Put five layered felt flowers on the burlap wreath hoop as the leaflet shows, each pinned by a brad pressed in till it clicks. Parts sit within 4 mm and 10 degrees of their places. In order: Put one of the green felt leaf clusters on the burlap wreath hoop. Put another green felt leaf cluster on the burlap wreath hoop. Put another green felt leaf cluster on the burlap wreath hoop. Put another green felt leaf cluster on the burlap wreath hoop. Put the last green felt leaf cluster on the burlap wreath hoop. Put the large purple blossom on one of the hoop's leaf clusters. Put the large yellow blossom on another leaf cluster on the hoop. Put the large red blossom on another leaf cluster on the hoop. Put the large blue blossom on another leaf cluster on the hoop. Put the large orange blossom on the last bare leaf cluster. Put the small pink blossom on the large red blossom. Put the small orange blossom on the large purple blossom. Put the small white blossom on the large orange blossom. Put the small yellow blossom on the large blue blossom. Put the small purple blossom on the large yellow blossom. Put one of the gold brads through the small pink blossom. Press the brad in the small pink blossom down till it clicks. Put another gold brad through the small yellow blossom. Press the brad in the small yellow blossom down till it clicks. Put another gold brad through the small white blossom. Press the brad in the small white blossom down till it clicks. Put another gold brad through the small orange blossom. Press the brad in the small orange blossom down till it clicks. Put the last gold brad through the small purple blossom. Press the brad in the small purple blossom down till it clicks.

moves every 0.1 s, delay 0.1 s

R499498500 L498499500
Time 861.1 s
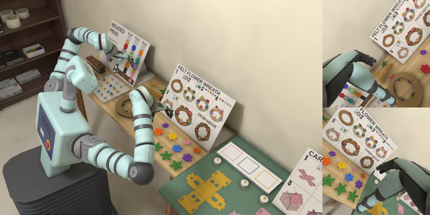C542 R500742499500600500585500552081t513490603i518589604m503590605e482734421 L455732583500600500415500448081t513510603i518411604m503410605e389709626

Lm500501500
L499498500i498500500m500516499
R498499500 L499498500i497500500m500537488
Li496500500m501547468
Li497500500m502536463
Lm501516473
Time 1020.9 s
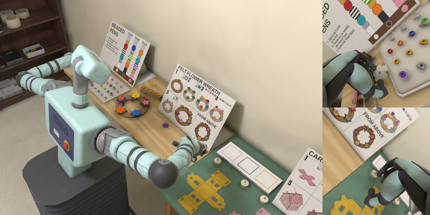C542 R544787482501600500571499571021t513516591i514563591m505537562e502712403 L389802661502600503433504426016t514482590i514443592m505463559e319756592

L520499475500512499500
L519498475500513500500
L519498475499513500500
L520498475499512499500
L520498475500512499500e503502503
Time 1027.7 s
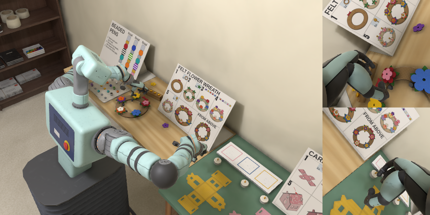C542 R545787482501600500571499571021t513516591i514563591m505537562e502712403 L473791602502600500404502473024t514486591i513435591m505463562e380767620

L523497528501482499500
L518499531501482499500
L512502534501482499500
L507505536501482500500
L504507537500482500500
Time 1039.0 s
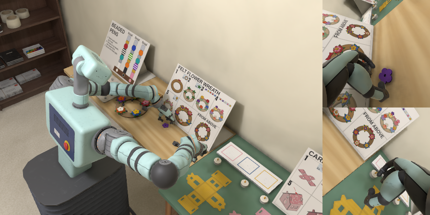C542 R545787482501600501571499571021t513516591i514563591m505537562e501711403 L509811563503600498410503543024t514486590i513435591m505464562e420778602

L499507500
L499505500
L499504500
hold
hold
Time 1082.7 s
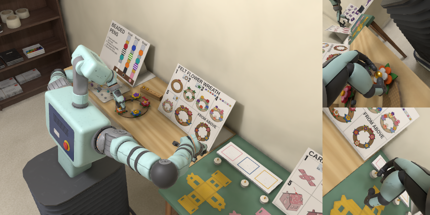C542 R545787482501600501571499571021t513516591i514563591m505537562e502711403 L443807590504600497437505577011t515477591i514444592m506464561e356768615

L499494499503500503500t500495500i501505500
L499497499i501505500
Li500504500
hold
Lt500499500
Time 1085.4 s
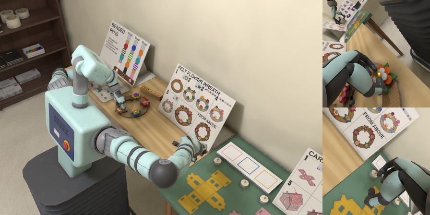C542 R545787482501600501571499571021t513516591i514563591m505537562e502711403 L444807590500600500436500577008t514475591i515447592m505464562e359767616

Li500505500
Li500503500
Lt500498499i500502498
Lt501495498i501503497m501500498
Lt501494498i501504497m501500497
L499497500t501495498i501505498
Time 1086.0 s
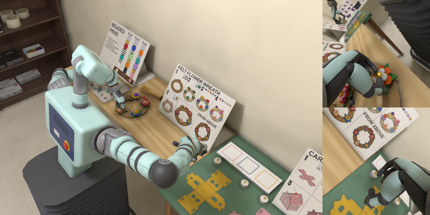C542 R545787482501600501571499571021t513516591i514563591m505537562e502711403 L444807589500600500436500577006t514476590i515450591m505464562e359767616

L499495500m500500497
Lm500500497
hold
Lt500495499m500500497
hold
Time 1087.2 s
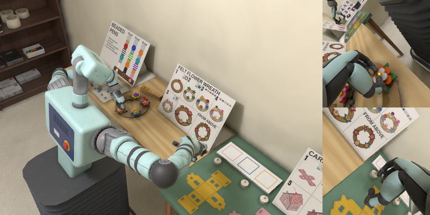C542 R545787482501600501571499571021t513516591i514563591m505537562e502711403 L443807590500600500436500577006t514475590i515450592m506463555e359767616

Lt500503500i500497500
Lt499506501i499493500m500500502
Lt499505500m500500504
Lt500502500m500500505
Lm500500505
L499498500
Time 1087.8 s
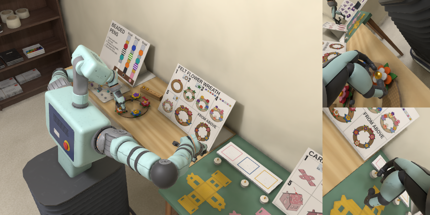C542 R545787482501600501571499571021t513516591i514563591m505537562e502711403 L443807589500600500436500577016t514481591i514442592m506464559e358767616

L499493500
L500488501
L503489505500497500500
L506493510500493500500
L510495516500488500500
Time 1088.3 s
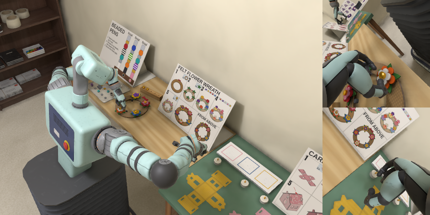C542 R545787482501600501571499571021t513516591i514563591m505537562e502711403 L444804591500600500435500576015t514480591i514442592m506464562e359765617

L513496522500485500500
L515497527500484500500
L518498530500483500500
L519498531501483500500
L519498531501483499500
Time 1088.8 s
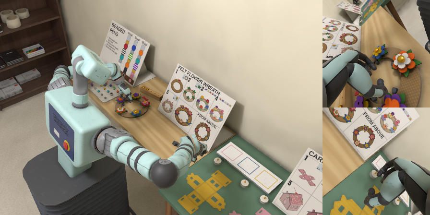C542 R545787482501600501571499571021t513516591i514563591m505537562e502711403 L452803604499600499417500555015t514480591i514442592m506464562e362764619

L519498531501483499500e514506501
L519498532501483500500
L519498532501483500500
L520498531501483499500
L519499531501483499500
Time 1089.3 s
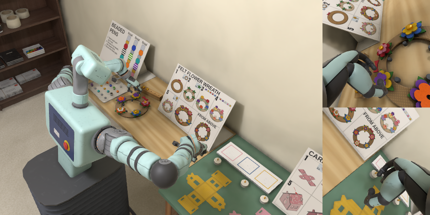C542 R545787482501600501571499571021t513516591i514563591m505537562e502711403 L464803621499600499403499526015t514480591i514442592m506464562e370765620

L518499530501483499500
L516498527501483500500
L513498522501484500500
L510498516502486499500
L507498511501489499500
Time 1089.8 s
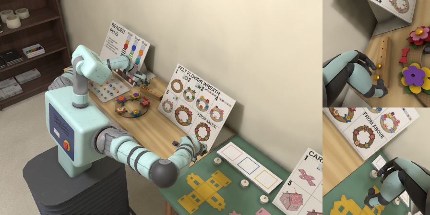C542 R545787482501600501571499571021t513516591i514563591m505537562e502711403 L474803637499600499400499495015t514480591i514442592m506464562e380765621

L503498505501494500500
L500499501501498500500
hold
L499498500
hold
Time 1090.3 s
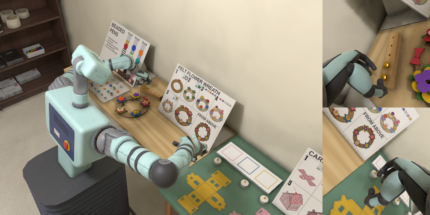C542 R545787482501600501571499571021t513516591i514563591m505537562e502711403 L476802640500600500401500484015t514480591i514442592m506464562e382765621

hold
L499505500
L499510500500499500500
L499510500
L499508499
L500505499
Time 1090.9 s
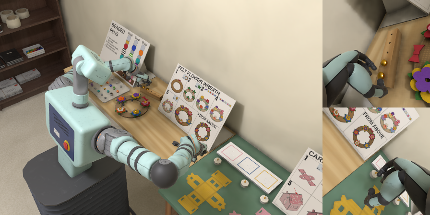C542 R545787482501600501571499571021t513516591i514563591m505537562e502711403 L476806640500600500401500483015t514480591i514442592m506464562e382767620

hold
L499499500
Lt500497500i500503500
Lt500495500i500505500
hold
Li500505500
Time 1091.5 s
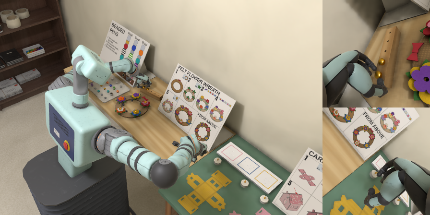C542 R545787482501600501571499571021t513516591i514563591m505537562e502711403 L476808640500600500401500483012t514478591i514444591m506464562e382768620

Lt500498500i500505500
Lt500498500i500505500
Lt500499500i500503500
Lt500500499i500501499
Li500500499m500500499
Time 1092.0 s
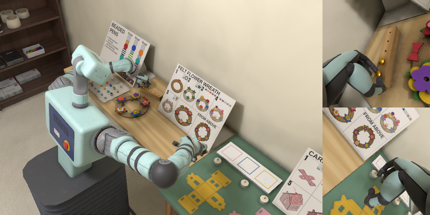C542 R545787482501600501571499571021t513516591i514563591m505537562e502711403 L476808640500600500401500483006t514475591i515450592m506464562e382768620

L499496499t500498499i500502499m500500498
L499491499
L499487500
L499485499m500500499
L499483499
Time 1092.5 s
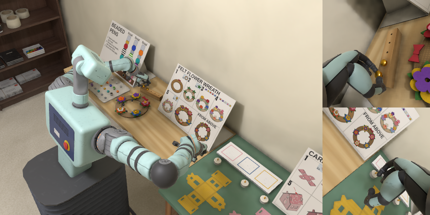C542 R545787482501600501571499571021t513516591i514563591m505537562e502711403 L476805640500600500401500483006t514475590i515450592m506464560e382766620

L498482499
L495484497
L491487493
L485490489
L480492484
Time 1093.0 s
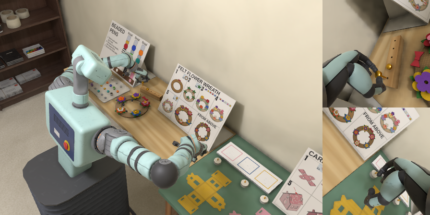C542 R545787482501600501571499571021t513516591i514563591m505537562e502711403 L474797638500600500401500483006t514475590i515450592m506464559e379762622

L477494482
L476496483
L477498483e478497497
L477499483
L477499483
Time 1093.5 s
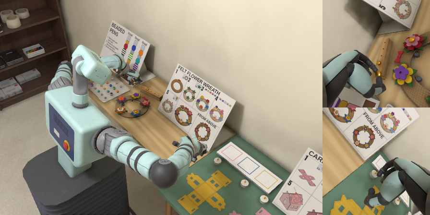C542 R544787482501600501571499571021t513516591i514563591m505537562e502711403 L462795630500600501401500483006t514475590i515450592m506464559e366759621

L477499483
L477500482
L477501482
L477501483
L478503484
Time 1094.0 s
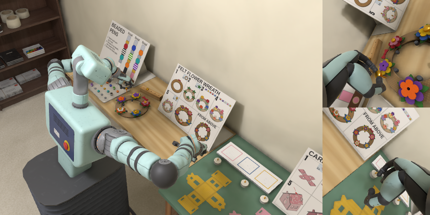C542 R545787482501600501571499571021t513516591i514563591m505537562e502711403 L450795620500600501401500483006t514475590i515450592m506464559e353753619

L482506487
L487507491
L493504495
hold
hold
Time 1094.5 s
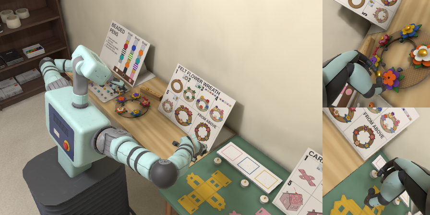C542 R544787482501600501571499571021t513516591i514563591m505537562e502711403 L442798614500600500401500483006t514475590i515450592m506464559e345749616

hold
L501502499500500499500e501510499
L502505499
L501506499500500499500
L500506499
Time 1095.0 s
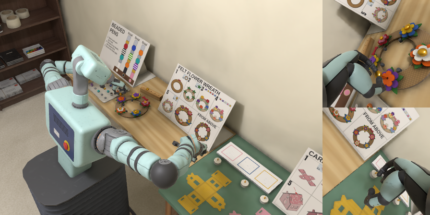C542 R545787482501600501571499571021t513516591i514563591m505537562e502711403 L442800614501600500401501483006t514475590i515450592m506464559e345752615

L500507500
L499507500
L499506499
L499505499
L499505500
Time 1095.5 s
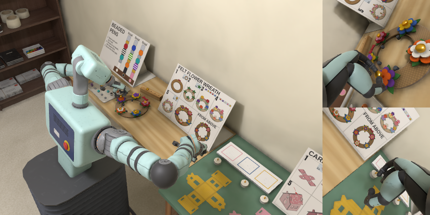C542 R545787482501600501571499571021t513516591i514563591m505537562e502711403 L442805614501600500401501484006t514475590i515450592m506464559e345755615

L499505500501500500500
hold
L499500499
hold
hold
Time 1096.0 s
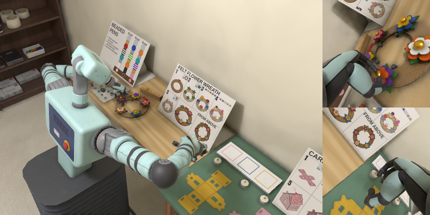C542 R545787482501600501571499571021t513516591i514563591m505537562e502711403 L442807614501600501401501484006t514475590i515450592m506464559e345757614

L499500500t501498500i500503499
Lt501498499
L499500499t500499500i500501500
Lt499500500i500499500
Lt499502500i500498500
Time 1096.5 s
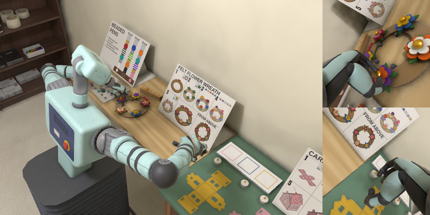C542 R545787482501600501571499571021t513516591i514563591m505537562e502711403 L442807614501600501401501484006t515475591i515450592m506464559e345758614

Lt500503500i500498500
Lt500503501i500497500
Lt500502500i499496500m500500501
Lt500499500m500500502
L499498500
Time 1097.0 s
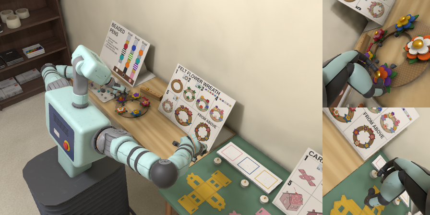C542 R545787482501600501571499571021t513516591i514563591m505537562e502711403 L442807614501600501401501484011t514478591i515445592m506464560e345758614

L498495500499500500500m500500502
L498492499499500501500
hold
L499497499
hold
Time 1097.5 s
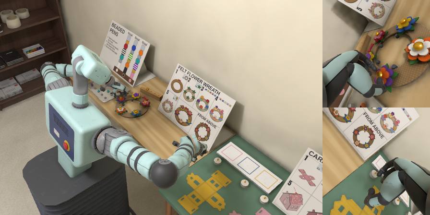C542 R545787482501600501571499571021t513516591i514563591m505537562e502711403 L442805614500600500401500484010t514477591i514444592m506464562e345756614

Lt501495500i501506500
hold
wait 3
Lt500499500
Lt500501499i500502499
Lt500499498i501505498m500500499
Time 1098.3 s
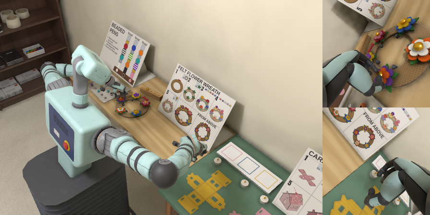C542 R545787482501600501571499571021t513516591i514563591m505537562e502711403 L442805614500600500401500484002t515472591i515450592m506464562e345756614

L499500500t500498498m500500497
L499504500t500499500i500499500m499500501
L499506499i499497501
L499508500i499496502
L499509500t500500502i499496503
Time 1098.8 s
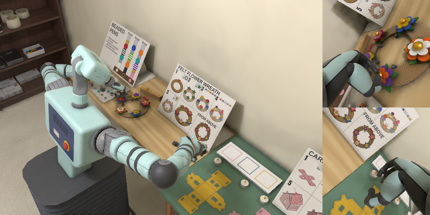C542 R544787482501600501571499571021t513516591i514563591m505537562e502711403 L442806614501600500401501484000t514470588i516453589m505464562e345756614

L499508500
L499504500t500509505i497487504
L499498500t500511505i497485504
L500496500t500513505i497485504
L499496500t500507501i499498500
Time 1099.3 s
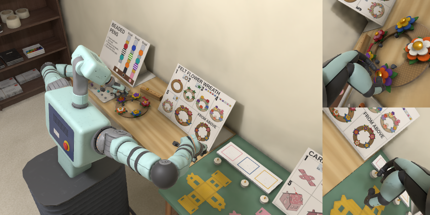C542 R545787482500600500571499571021t513516591i514563591m505537562e502712403 L442806614500600500401500484012t514477592i514440593m505464563e346756614

L499498499t500500499i500504499
L500504499t500497498i501505498
L500506500
hold
Li500501500
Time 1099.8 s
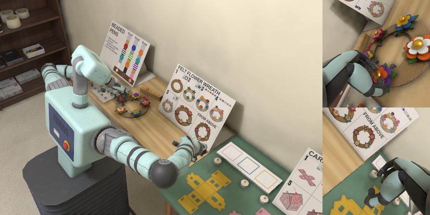C542 R545787482501600501571499571021t513516591i514563591m505537562e502711403 L442808614500600500401500484013t514478591i514442591m505464563e346757614

Li500502500
Lt500497500i500505500
Lt501496500
Li501505500
Lt500499500i500505500
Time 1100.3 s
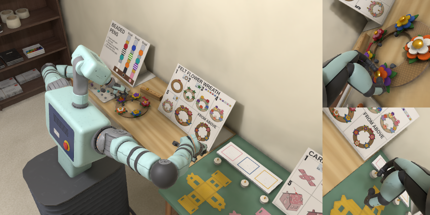C542 R545787482501600501571499571021t513516591i514563591m505537562e502711403 L442808614500600500401500484008t514476591i515446592m505464563e346757614

Lt500503500i501505500
Li501505500
Lt500499499i500501499m500499499
Lt500495498i500503498m500500498
Lt500493498i500503497m501500497
Li501504498
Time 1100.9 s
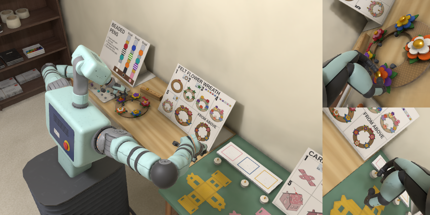C542 R545787482501600501571499571021t513516591i514563591m505537562e502711403 L442808614500600500401500484007t514476590i515451591m505463562e346757614

L500497499t501495498i501505498m500500497
L500495499t501495498m500500497
L499495500
Li501506497m500500497
hold
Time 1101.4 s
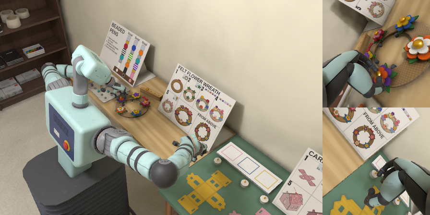C542 R545787482501600501571499571021t513516591i514563591m505537562e502711403 L442807614500600500401500484005t515475590i515451592m505464557e346757614

hold
L499500499m500500498
L499502499t500496499i501504498
Lt500499499i500501499m500499500
Lt500501500i500499500m500500501
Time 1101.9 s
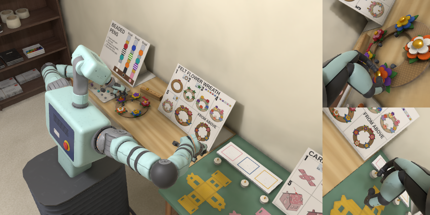C542 R545787482501600501571499571021t513516591i514563591m505537562e502711403 L442807614500600500401500484005t515475590i515451592m505464554e346757614

Li500499500
Lt500502500i500498500
Lt500503500i500498500
Lt499506500i499493499m500500502
Li499493500m500500504
Lt500502500m500500505
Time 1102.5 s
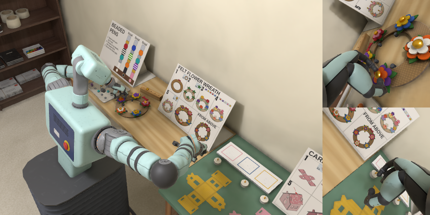C542 R545787482501600501571499571021t513516591i514563591m505537562e502711403 L442808614500600500401500484013t514480591i515445591m505464556e346757614

Lt500499500m500500505
hold
L499493500
L501488500
L507489503m500500501
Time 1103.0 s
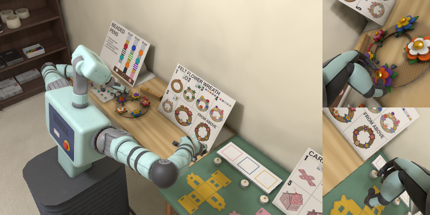C542 R545787482501600501571499571021t513516591i514563591m505537562e502711403 L442806614500600500401500484015t514480591i514441592m505464562e346756614

L514492508
L522494513
L529495516
L535496519
L540497521
